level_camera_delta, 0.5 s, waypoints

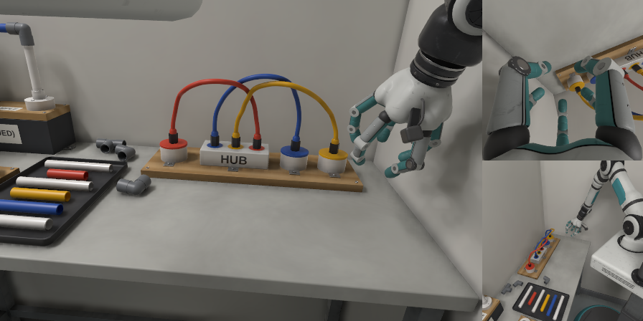R 243 184 496, -9 90 43, -19 -44 88, 70, tips 0 -43 147, 41 -13 147, 25 35 146, -25 35 147, -41 -13 147. Base. Camera 321, 2 39 92, 100 -4 0

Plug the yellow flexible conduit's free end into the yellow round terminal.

done
